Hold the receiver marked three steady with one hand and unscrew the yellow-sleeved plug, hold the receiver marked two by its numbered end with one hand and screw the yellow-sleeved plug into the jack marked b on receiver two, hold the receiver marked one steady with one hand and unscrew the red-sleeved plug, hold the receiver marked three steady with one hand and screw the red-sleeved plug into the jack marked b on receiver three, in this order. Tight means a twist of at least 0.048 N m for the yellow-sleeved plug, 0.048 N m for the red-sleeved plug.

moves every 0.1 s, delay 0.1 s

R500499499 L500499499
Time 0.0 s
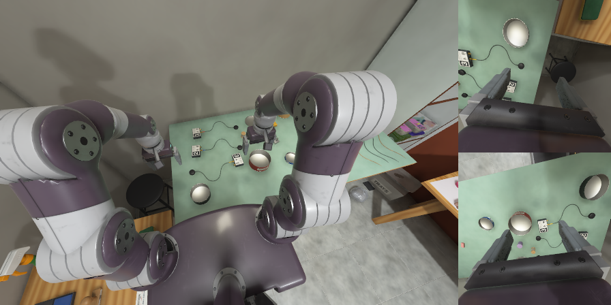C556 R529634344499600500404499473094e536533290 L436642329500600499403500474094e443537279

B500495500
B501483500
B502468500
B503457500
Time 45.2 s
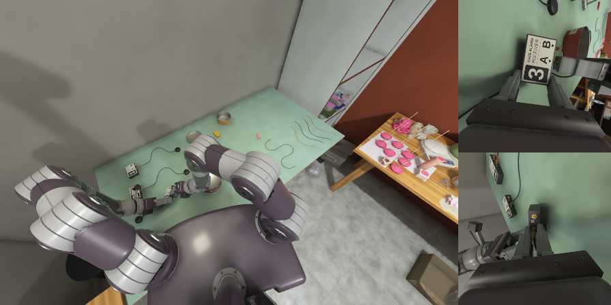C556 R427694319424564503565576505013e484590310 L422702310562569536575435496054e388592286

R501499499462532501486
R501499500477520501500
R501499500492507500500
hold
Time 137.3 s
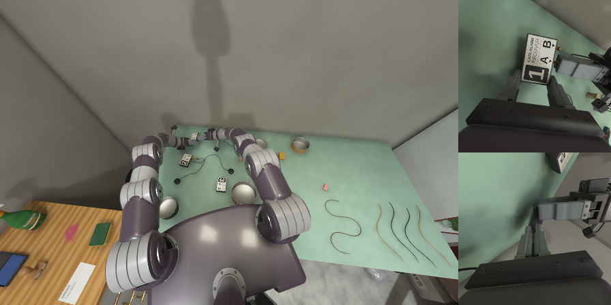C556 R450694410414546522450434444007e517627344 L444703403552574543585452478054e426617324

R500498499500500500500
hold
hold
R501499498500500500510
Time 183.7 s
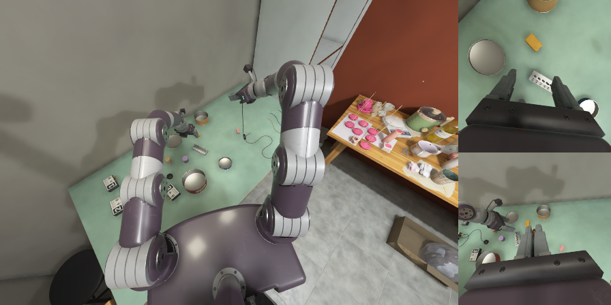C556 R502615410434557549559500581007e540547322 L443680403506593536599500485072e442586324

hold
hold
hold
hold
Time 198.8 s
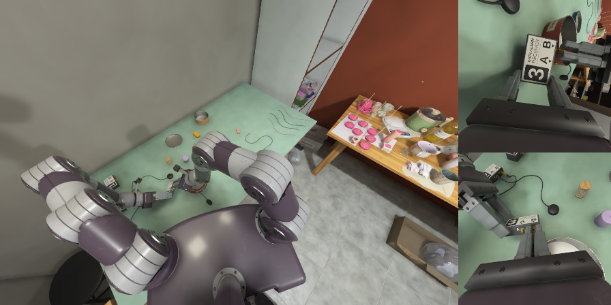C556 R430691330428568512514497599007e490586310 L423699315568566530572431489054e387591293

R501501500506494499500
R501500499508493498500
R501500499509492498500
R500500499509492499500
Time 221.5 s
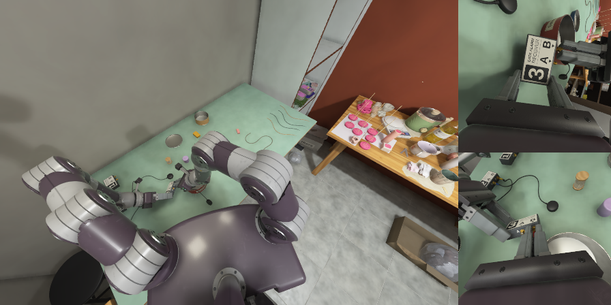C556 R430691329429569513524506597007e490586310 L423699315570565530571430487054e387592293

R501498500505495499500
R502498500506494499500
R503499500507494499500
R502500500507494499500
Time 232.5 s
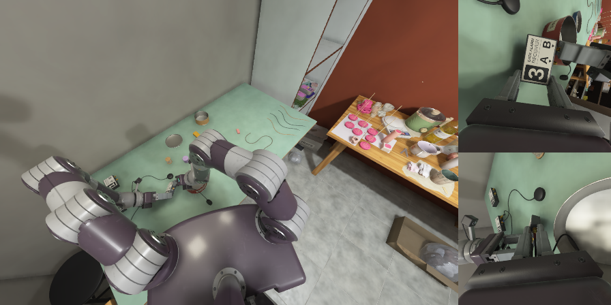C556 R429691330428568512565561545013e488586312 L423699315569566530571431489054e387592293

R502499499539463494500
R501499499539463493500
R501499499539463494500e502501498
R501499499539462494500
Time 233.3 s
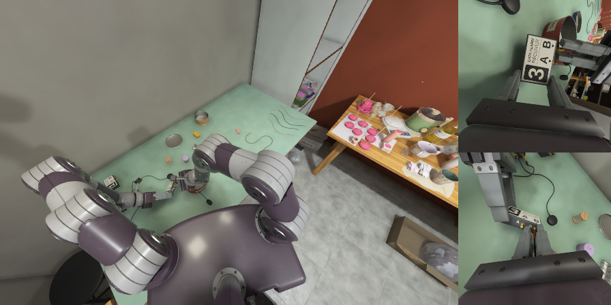C556 R429692330428568513470453583013e491587309 L423699315569566530571431489054e387592293

R501499500539463493500
R501499499539463493500
R501499499539463493500
R501499499539462493500
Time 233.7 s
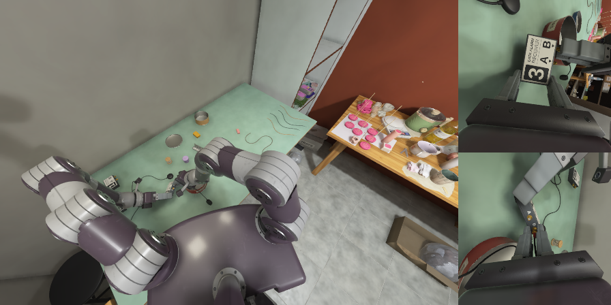C556 R429692330428568513434427516013e494589307 L423699315569566530571431489054e387592293

R502499499536465494486e504502497
R502498500522479497500
hold
R501499499
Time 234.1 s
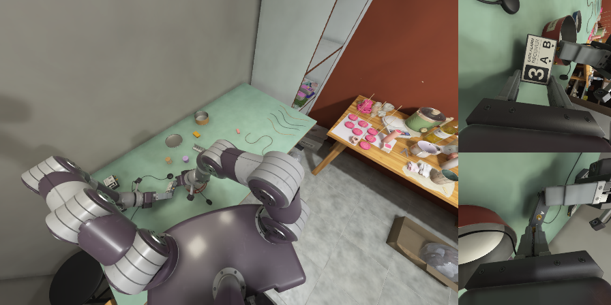C556 R429691330428568512434437458007e496590306 L423699315569566530571431489054e387592293

R501499499497503500500
R501499499483516503500
R502499499469530505500
R502499499463536506500
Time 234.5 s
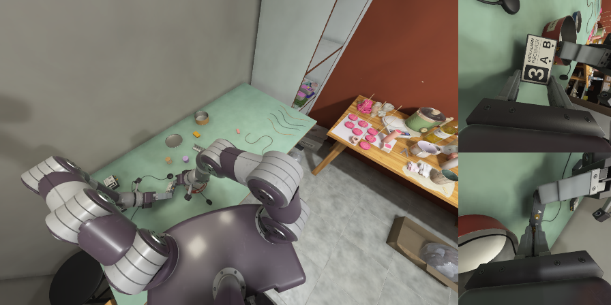C556 R429691330428568512431430483007e495589306 L423699315569566530571431489054e387592293

R501499499461537507500
R501499499461537507500
R501499499462536507500
R501499499461537507500
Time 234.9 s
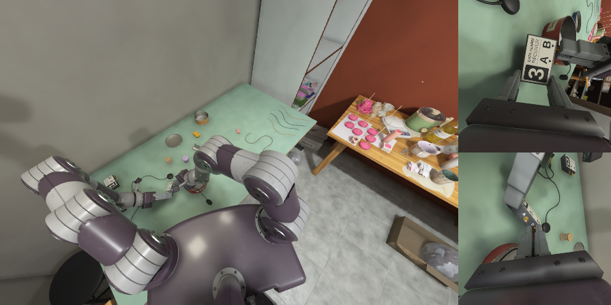C556 R429691330428569512451437560007e492588308 L423699315569566530571431489054e387592293

R501499499461537507500
R501499499461537507500
R501498500461537507500
R501499500461537507500
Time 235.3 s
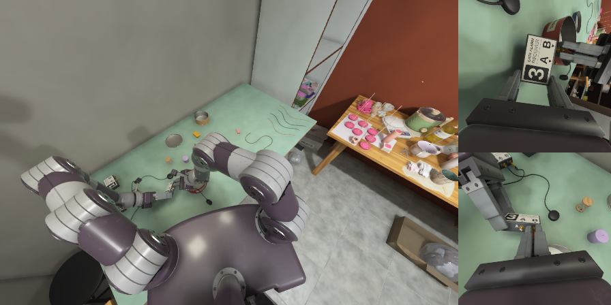C556 R429692330428568512503486599007e490587310 L423699315569566530571431489054e387591293

R501499500461538507500
R501498499461538507500
R501498499462537507500
R501499500462537507500
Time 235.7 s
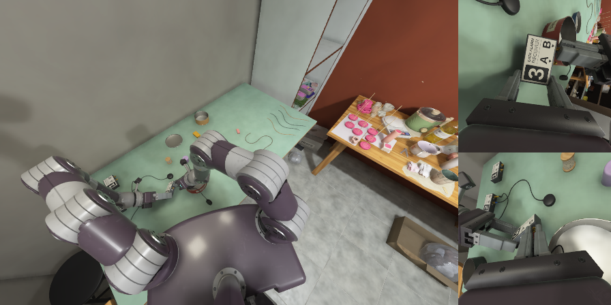C556 R429691330428568512554544572007e488586311 L423699315569566530571431489054e387592293

R501499500461537507500
R501499500461537506500
R502499500461537506500
R502499500461537507500
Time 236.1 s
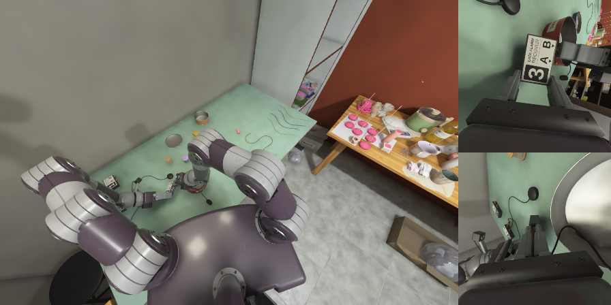C556 R429691330428568512569573498007e486586312 L423699315569566530571431489054e387592293

R502499500464535506500
R502499500478521504500
R501499500493507501500
hold
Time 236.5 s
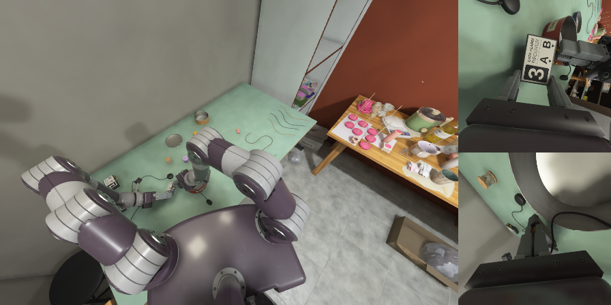C556 R429692330428568512551564443007e485585313 L423699315569566530572431489054e387592293

hold
R502499500501500500510
R502499500501500500506
hold
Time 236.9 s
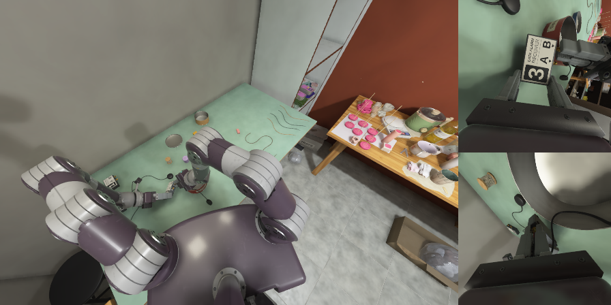C556 R429691330428568512551564442017e485585313 L423699315569566530571431489054e387592293

hold
R501499499503497500500
R501499499517484497500
R502499499532470495500
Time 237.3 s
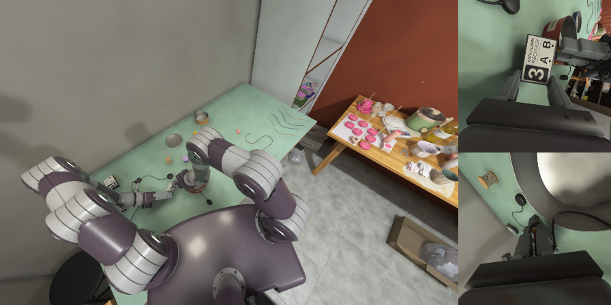C556 R429691330428568512554567449013e485585313 L423699315569566530572431489054e387591293

R502499499537464494500
R501499500538463493500
R501500499539463493500
R501499499540463494500
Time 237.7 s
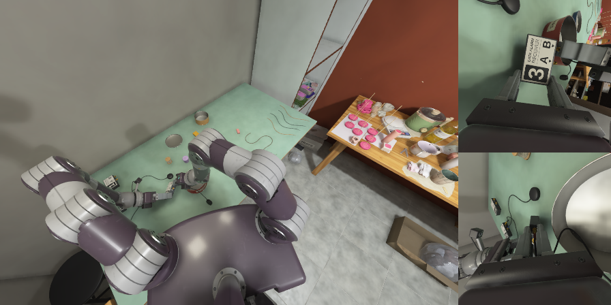C556 R429691330428569512569568526013e487586312 L423699315569566530572431489054e387592293

R501498499539463494500
R502499499539463494500
R502499500539463494500
R501499500539463493500
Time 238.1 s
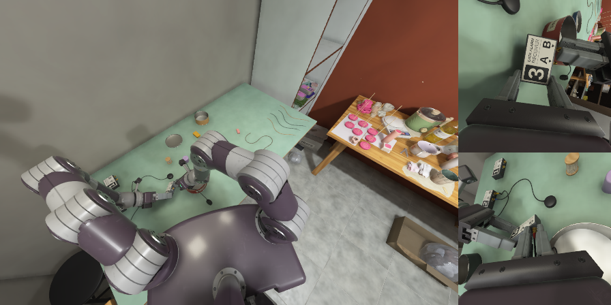C556 R429691330428568512539525589013e489586311 L423699315569566530571431489054e387591293

R501499499539463494500
R501499498539463494500
R501499499539464494500
R502499499539463493500e503501498
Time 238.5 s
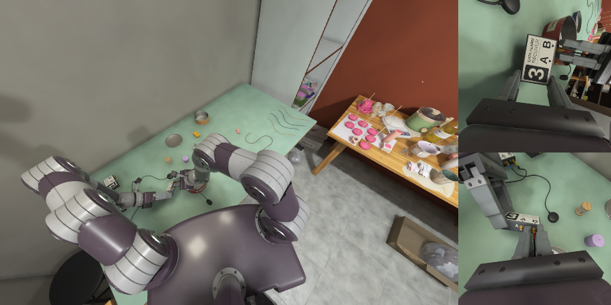C556 R429691330428568512484466593013e491587309 L423699315569566530571431489054e387592293

R501499500539463493500
R501499500539463493500
R502499499539463493500
R502499499539463494500
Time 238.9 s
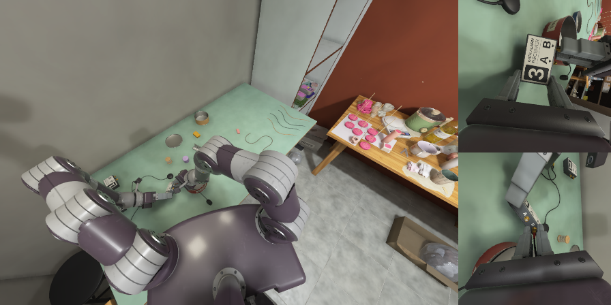C556 R429691330428568512439429536013e493588308 L423699315569566530571431489054e387592293

R501499499539463494500
R501499499536466493500
R501499499522479496500
R501499499507493499500
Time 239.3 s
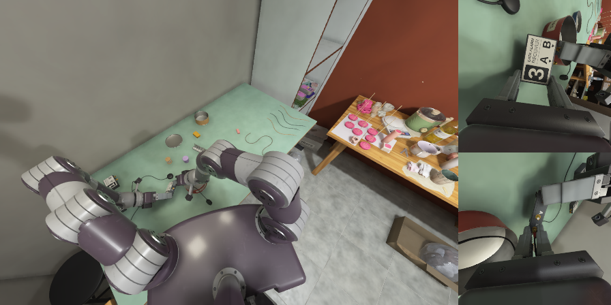C556 R429692330428568512433436462013e495590306 L423699315569566530571431489054e387592293

hold
R502499499500500500486
R502499499
hold
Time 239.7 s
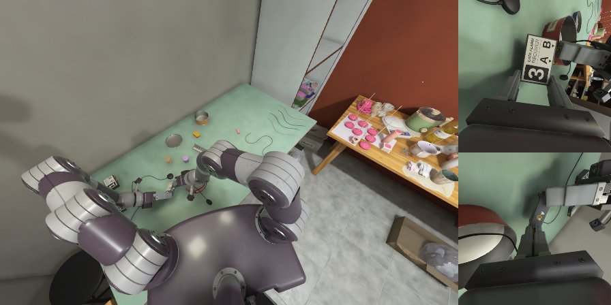C556 R429692330428568512434438458007e496590305 L423699315569566530571431489054e387592293

hold
R501499500497503500500
R501499500483516503500
R501499499469530506500
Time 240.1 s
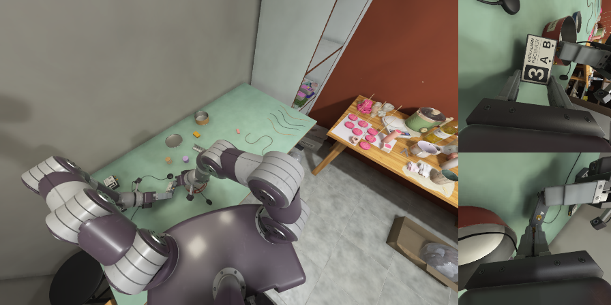C556 R429692330428568512432435466007e496590306 L423699315569566530571431489054e387592293

R501499499462536507500
R501499499461537507500
R501499500461537507500
R501499500462537507500
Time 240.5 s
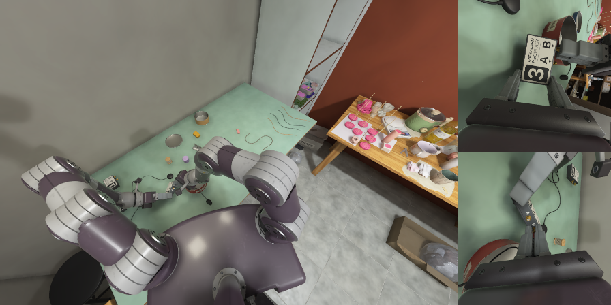C556 R429692330428568512442431543007e493589307 L423699315569566530572431489054e387592293

R501499499461537507500
R501499499461537507500
R501499499461537507500
R501499500461537507500
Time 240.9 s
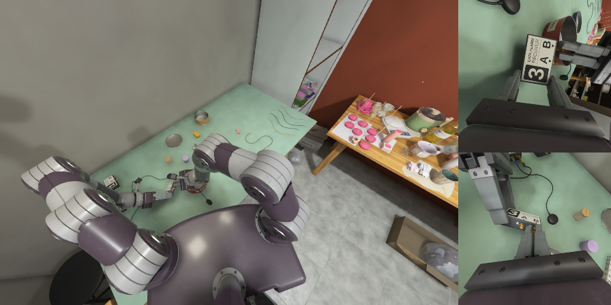C556 R429692330428568512496479598007e490587310 L423699315569566530572431489054e387592293

R501499500461537506500
R501499500462536506500
R501499499461537507500
R501499499462537507500
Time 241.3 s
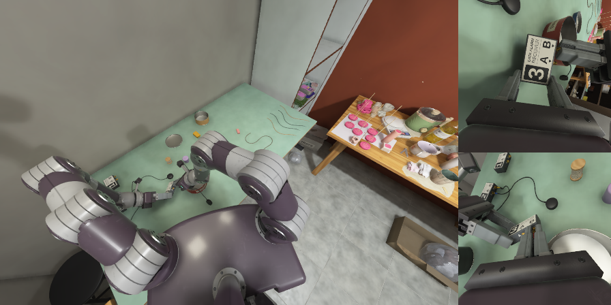C556 R429692330428568512543531585007e489587311 L423699315568566530572431489054e387592293

R501499500461537507500
R501498500461538507500
R501499500461538506500
R501499500461536506500
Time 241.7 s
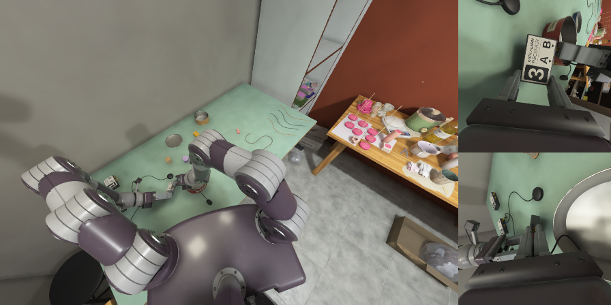C556 R429692330428568512569570518007e487586312 L423699315569566530572431489054e387592293

R501499500461537507500
R502499500464535506500
R501499499478521504500
R501499499493507501500
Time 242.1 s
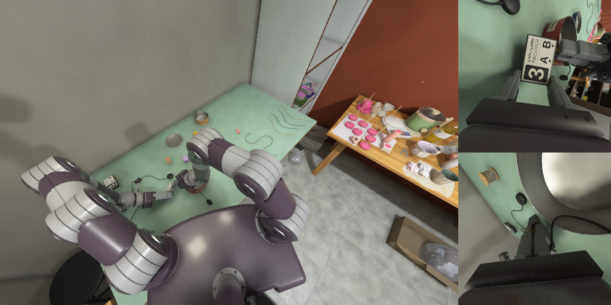C556 R429692330428568512553565445007e486585313 L423699315569566530571431489054e387592293

hold
hold
R501499500501500500510
R502499500500500500506
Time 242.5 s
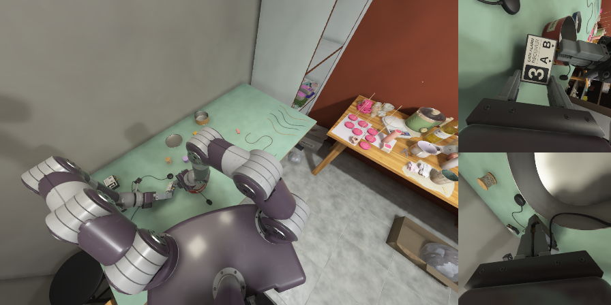C556 R429692330428568512551564442007e485585313 L423699315569566530571431489054e387592293

hold
hold
R501499499503497500500
R501499499517484497500
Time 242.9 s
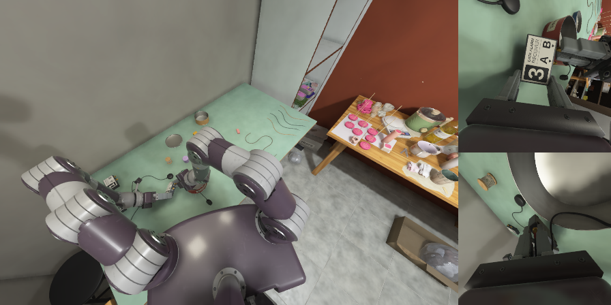C556 R429692330428568512551564443013e486585313 L423699315569566530572431489054e387592293

R501499499532470495500
R501500499538464494500
R501499500539463494500
R502499499539463494500
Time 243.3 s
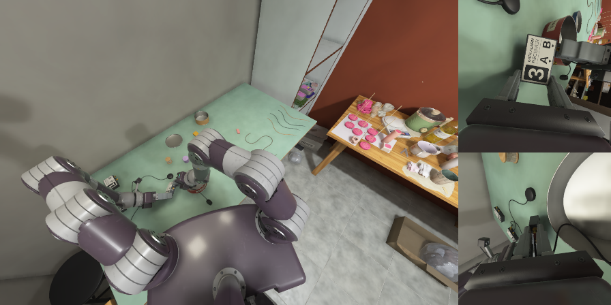C556 R429692330428568512569572505013e486586312 L423699315569566530571431489054e387592293

R502499499540463493500
R501499499539463493500
R501499499539463494500
R501499500539463494500
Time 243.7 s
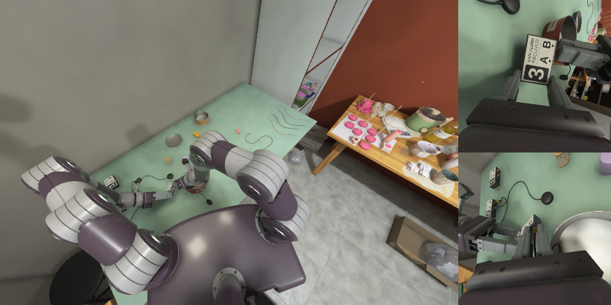C556 R429692330428568512550539577013e488586311 L423699315569566530571431489054e387592293

R501499499539463494500e502501498
R501498499539463494500
R502499499539463493500
R501499499539463493500
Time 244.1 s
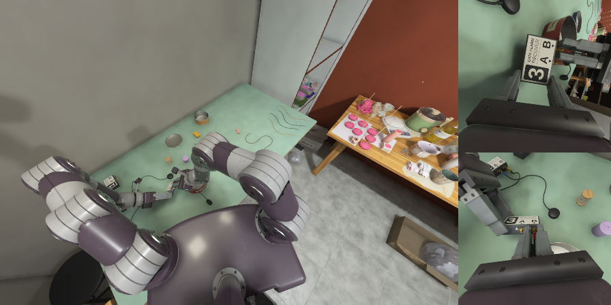C556 R429692330428568512498480598013e490587310 L423699315569566530571431489054e387592293

R501499499538463494500
R502499500539463494500
R502499500539463494500
R501499499539463493500
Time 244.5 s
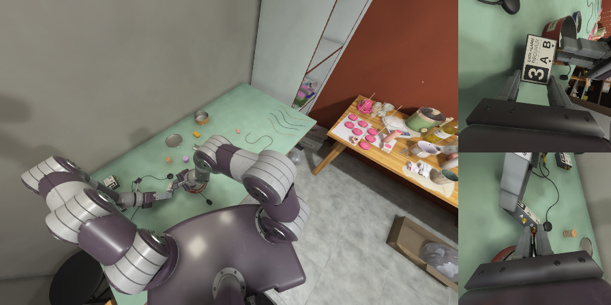C556 R429692330428568512447435554013e492588308 L423699315569566530571431489054e387592293

R501499499540463493500
R501499499539463494500e503502497
R502499499536466494500
R502499499522479496500
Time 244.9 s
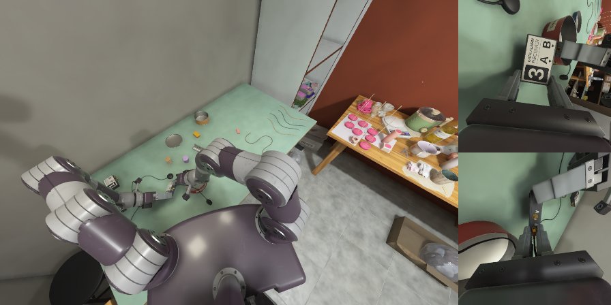C556 R429692330428568512432431475013e494589307 L423699315569566530572431489054e387592293

R501499499
hold
R501499499500500500493
R501499499500500500493
